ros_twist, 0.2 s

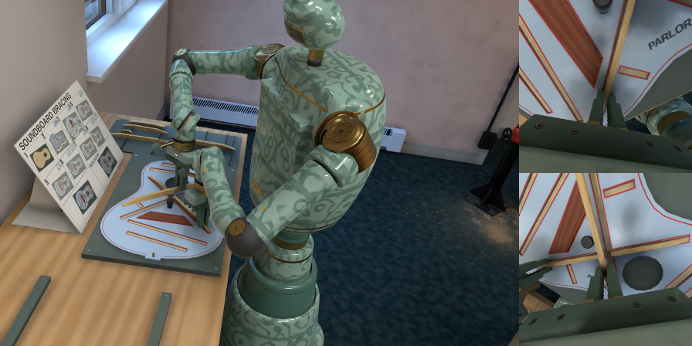R 336 -142 63, 5 18 -98, 38 -91 -15, 8. L 302 2 33, 0 0 -100, -93 -37 0, 8. Base. Camera 647 1027 940, -37 -75 -55, -93 34 15

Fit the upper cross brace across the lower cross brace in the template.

right_twist: {linear: {x: 0.000, y: 0.001, z: -0.013}, angular: {x: 0.00, y: 0.00, z: 0.00}}
right_gripper: {position: 0.000}
left_twist: {linear: {x: 0.000, y: 0.000, z: 0.000}, angular: {x: 0.00, y: 0.00, z: 0.00}}
left_gripper: {position: 0.000}
cmd_vel: {linear: {x: 0.000, y: 0.000}, angular: {z: 0.00}}
